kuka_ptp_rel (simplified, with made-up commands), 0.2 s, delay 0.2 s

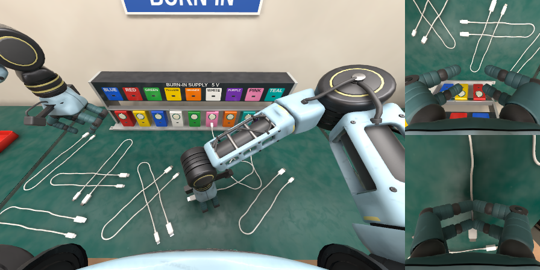R joints 104 11 -112 125 91 -72 -88, 273 -10 29, 3 -10 -99, -94 -33 0, 0, tips 19 -5 109, 19 6 109, -19 6 109, -19 -6 109. L joints 132 76 -114 112 105 -101 -54, 407 346 212, 0 0 -100, 0 100 0, 33, tips 19 25 110, 19 -25 110, -19 -25 110, -19 25 110. Torso joints 625. Base. Head 0 50. Camera 130 2 520, 64 0 -77, 0 -100 0

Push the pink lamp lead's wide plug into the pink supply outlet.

R: PTP_REL {A1 2.16, A2 5.42, A3 1.46, A4 -0.40, A5 3.98, A6 -2.48, A7 2.80}
R: SET_thumb({thumb_x 0.0, thumb_y 1.1, thumb_z -0.7})
R: SET_index({index_x 0.0, index_y -1.1, index_z -1.0})
R: SET_middle({middle_x 0.0, middle_y -1.0, middle_z -1.0})
R: SET_ring({ring_x 0.0, ring_y 1.0, ring_z -1.0})
L: PTP_REL {A1 -0.02, A2 -0.07, A3 0.00, A4 -0.04, A5 0.02, A6 0.02, A7 0.02}
L: GRIP(33.6)
